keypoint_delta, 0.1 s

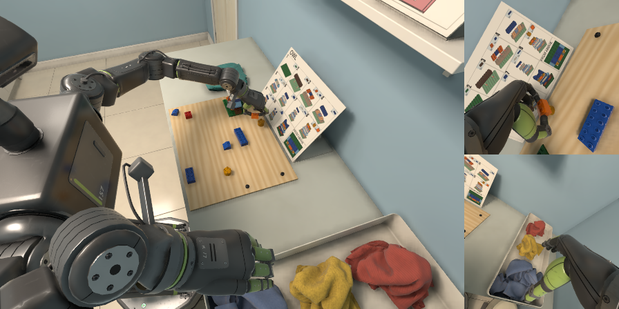R -21 406 85, 0 100 0, 99 0 16, 96, tips 15 -12 123, 21 106 124, 4 106 125, -13 107 122, -28 104 102. L 80 723 749, 3 98 18, -99 0 14, 16, tips 17 -25 107, 17 -67 108, 6 -45 63, -10 -43 56, -22 -42 50. Base. Camera 820, -2 80 60, 100 3 0

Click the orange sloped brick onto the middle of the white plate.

R500500500500500500500500500 L494489514506501494476501504t501482492i503517491m500500500r500500500l501501500 B500500500
